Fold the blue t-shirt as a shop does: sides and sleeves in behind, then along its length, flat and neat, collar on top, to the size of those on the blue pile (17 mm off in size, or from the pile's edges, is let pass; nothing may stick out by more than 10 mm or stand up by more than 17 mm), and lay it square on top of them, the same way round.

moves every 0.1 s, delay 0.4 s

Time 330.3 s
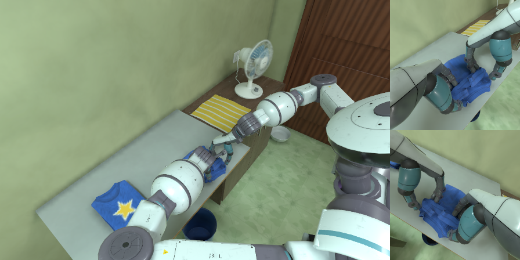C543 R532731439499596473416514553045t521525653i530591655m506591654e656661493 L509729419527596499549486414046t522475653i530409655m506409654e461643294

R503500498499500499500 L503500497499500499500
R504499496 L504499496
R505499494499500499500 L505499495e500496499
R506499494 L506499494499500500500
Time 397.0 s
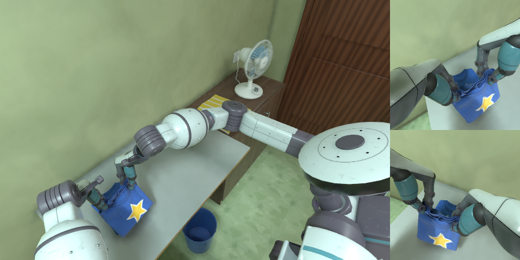C543 R434695380497595469424518563000t520545654i531566654m505566654e540670452 L412695359533594506564482425000t521455654i530437655m506439655e469656240

R493509508497501497500 L493509508497500497500
R494508507497501497500 L494509507497500497500
R494508506497500498500 L494509506497500498500e495498515
R493508506498500498500 L494508506498500498500e495497515
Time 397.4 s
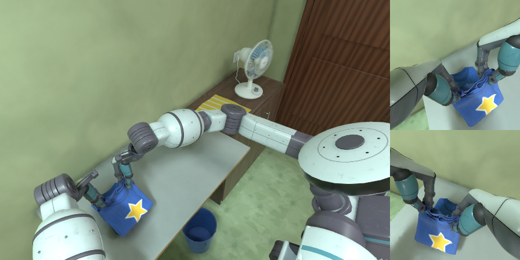C543 R430700384502593463425526561000t520545654i531566654m505566654e540674451 L408700363538592500562474426000t521455654i530437655m506439655e465657249

R494508505498500498500 L494506506498500498500
R495506504498500498500 L495506504498500498500
R497505503 L497505503498500499500
R498502502499500499500 L498503502
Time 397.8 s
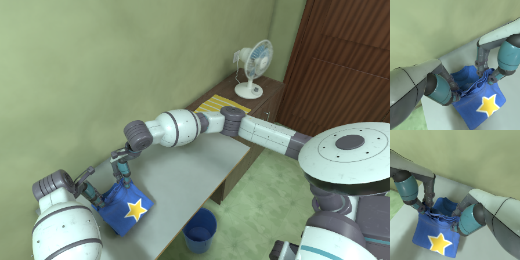C543 R427704387506591459427532560000t520545654i531566654m505566654e539676450 L406703366543590495561468428000t521455654i530437655m506439655e463657256

L499501501
L500500500500500500500
hold
R500500501
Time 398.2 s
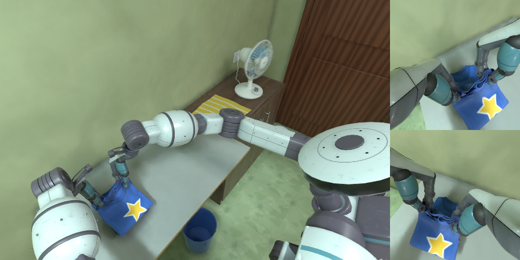C543 R425707388509590456428536559000t520545654i531566654m505566654e538678449 L404706368545589493560464429000t521455654i530437655m506439655e462657261

hold
hold
hold
R499501501 L499501501500500499500
R497503502499500499500 L497503502499500499500
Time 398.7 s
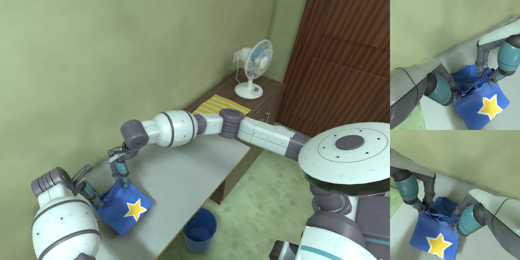C543 R425707389509589456428537559000t520545654i531566654m505566654e538678448 L404706368545589493560464429000t521455654i530437655m506439655e461657262

R495505504499500498500 L495506504498500498500
R494507506498500498500 L494507506498500498500
R493509507498499498500 L493509507498499498500
R492511508497499498500e496500496 L492510507498499498500
R491511508497500498500e497500496 L492511508497500498500
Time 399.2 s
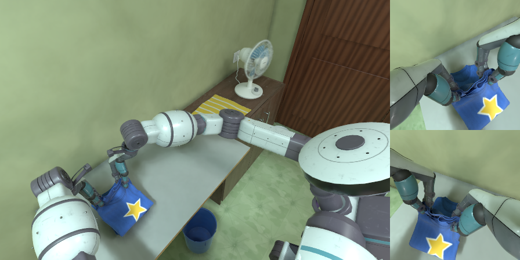C543 R424708389510589455429538559000t520545654i531566654m505566654e538678448 L403707369546588492560462429000t521455654i530437655m506439655e461657263

R491511508498500497500e496502493 L492512507497500498500
R492511507498499498500 L493511508498499498500
R493511507498500498500 L493510506498499498500
R494510506498500498500 L495510506
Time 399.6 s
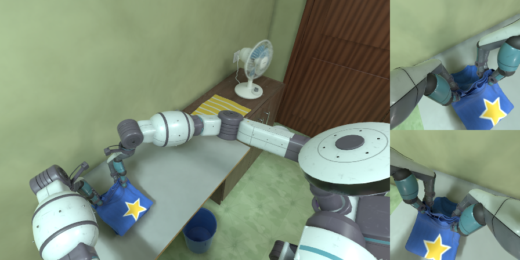C543 R421711392514587452429542557000t520545654i531566654m505566654e537679447 L400711371549586490559458431000t521455654i530437655m506439655e460658269

R494509505 L495510506498500499500
R495509505499500499500 L495510505498500499500
R495510506499500499500 L495509505498499499500
R495510506499500499500 L496510505499499499500
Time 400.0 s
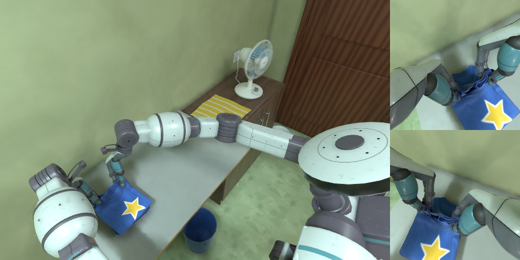C543 R418716395517585449431547555000t520545654i531566654m505566654e535680444 L397715374552584487558454433000t521455654i530437655m506439655e458660278

R495509505499500499500 L496509505499500499500
R496508504499500499500 L496509504499500499500
R497507504 L497507504499500499500
R497507503500499499500 L497506502
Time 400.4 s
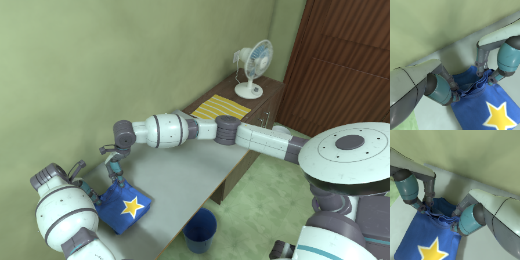C543 R416720398519583448431549554000t520545654i531566654m505566654e534682442 L395719377554583486558451434000t521455654i530437655m506439655e458662284

R497506503 L497505502499500500500
R497505502499500499500 L497505503
R497505503 L498505503499499499500
R497505503 L498505502e500500506
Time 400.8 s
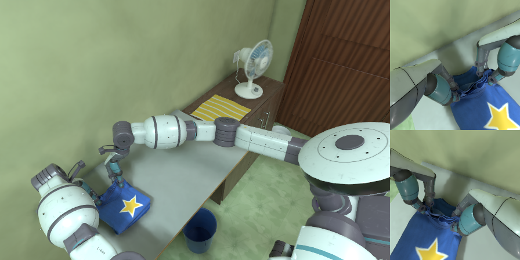C543 R414723399520582447432551553000t520545654i531566654m505566654e533683440 L394723378556582485557449435000t521455654i530437655m506439655e457664288

R498504502 L498505502e500499505
R499503501
L500501501
hold
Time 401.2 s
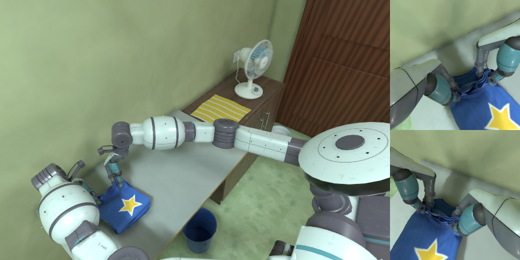C543 R413725400521582446432552552000t520545654i531566654m505566654e532683438 L393725379557581484557448436000t521455654i530437655m506439655e457665292

hold
hold
hold
hold
hold
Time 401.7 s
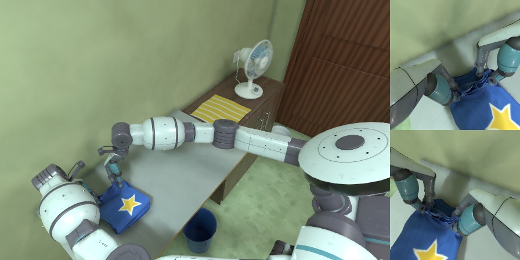C543 R413726401521582446432552552000t520545654i531566654m505566654e532684437 L392726380557581484557448436000t521455654i530437655m506439655e457665293

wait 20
R499501501499500499500
L499501501
R500500500 L499501501499501499500
R501500500500501499500 L500501502
R501501502499501499500 L500501502499501499500
R501501501498501499500 L499501502499502499500
R501501501498501498500 L499501503499502498500
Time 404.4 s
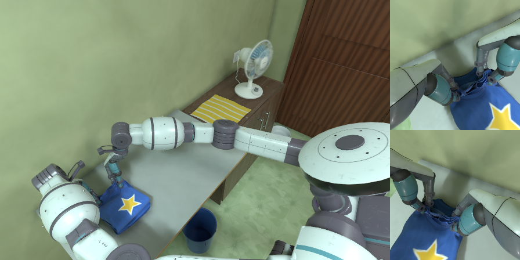C543 R412727401522581446433553552000t520545654i531566654m505566654e531684437 L392726380557581484557448436000t521455654i530437655m506439655e457665293

R500501502499502498500 L500501503498502498500
R500500502499502498500 L500501503
R501500502499502498500 L499501503498501499500
R501500501499501499500 L499501502498502498500
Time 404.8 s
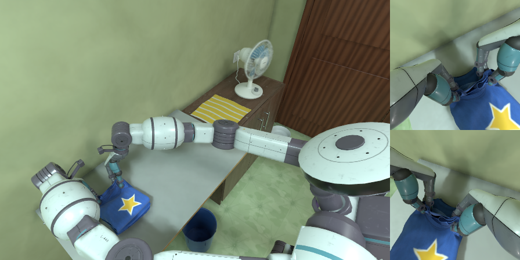C543 R413727401522580444434555552000t520545654i531566654m505566654e532684437 L392726381558580481554446436000t521455654i530437655m506439655e458665297

R500501502498501499500 L500501503
L500501503499501499500
R500501501499501499500 L499501501499501499500
hold
